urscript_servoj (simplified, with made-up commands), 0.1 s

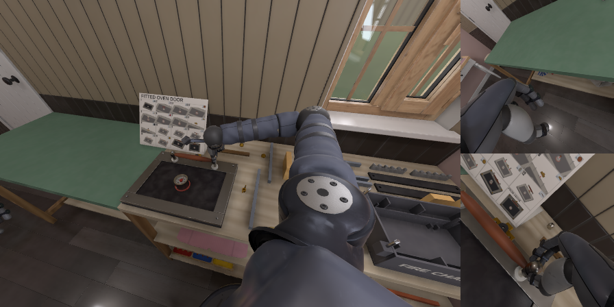R joints 76 75 -91 115 43 -79 95, 496 -424 98, 0 1 -100, 68 -73 0, 16, tips 14 31 124, 25 62 125, 5 62 125, -10 43 56, -22 42 51. L joints 74 29 -64 61 59 -63 16, 738 207 154, 0 0 -100, -97 22 0, 29, tips 15 -24 125, 24 -69 125, 6 -69 126, -10 -40 66, -21 -39 60. Torso joints 661. Base. Head -51 42. Camera 102 -65 599, 47 -57 -67, -77 -63 0
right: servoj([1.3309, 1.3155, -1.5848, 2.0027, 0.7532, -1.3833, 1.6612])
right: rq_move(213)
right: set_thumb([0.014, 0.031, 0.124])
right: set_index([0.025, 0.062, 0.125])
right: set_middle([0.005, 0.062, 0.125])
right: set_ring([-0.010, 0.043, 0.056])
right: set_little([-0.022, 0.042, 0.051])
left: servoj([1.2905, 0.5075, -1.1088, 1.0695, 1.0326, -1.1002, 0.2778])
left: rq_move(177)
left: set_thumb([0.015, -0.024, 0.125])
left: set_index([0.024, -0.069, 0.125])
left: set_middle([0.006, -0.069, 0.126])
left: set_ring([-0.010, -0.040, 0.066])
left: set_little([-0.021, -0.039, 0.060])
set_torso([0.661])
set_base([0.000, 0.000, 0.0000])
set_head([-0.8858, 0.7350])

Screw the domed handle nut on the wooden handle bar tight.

right: servoj([1.3925, 1.1492, -1.6182, 1.8797, 0.8697, -1.7096, 2.0687])
right: rq_move(251)
right: set_thumb([0.021, 0.065, 0.109])
right: set_index([0.021, 0.046, 0.119])
right: set_middle([0.005, 0.044, 0.116])
right: set_ring([-0.010, 0.043, 0.055])
left: servoj([1.2962, 0.5047, -1.1076, 1.0639, 1.0360, -1.1050, 0.2740])
left: rq_move(176)
left: set_ring([-0.010, -0.040, 0.065])
left: set_little([-0.021, -0.039, 0.059])
set_torso([0.658])
